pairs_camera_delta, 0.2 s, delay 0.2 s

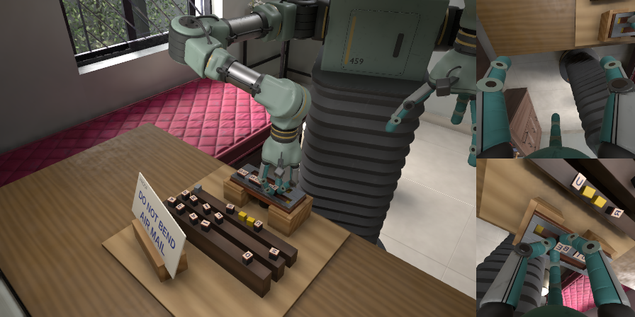R 98 72 840, -2 81 58, -77 -39 51, 11, tips 0 -8 147, 15 7 148, -15 7 148. L 366 -46 612, 0 81 58, -95 -18 24, 142, tips 0 82 147, 71 -41 147, -71 -41 147. Base. Camera 659, 0 -82 -58

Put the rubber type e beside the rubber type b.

R: position x=-1 y=+3 z=+2 rotation rx=+0.7 ry=+0.6 rz=-0.9 grip=-11 index index_x=-7 index_y=-1 index_z=-2 middle middle_x=+7 middle_y=-1 middle_z=-3 | L: position x=+0 y=+0 z=+0 rotation rx=+0.0 ry=+0.0 rz=+0.0 | base forward=+0 left=+0 turn_left=+0.0
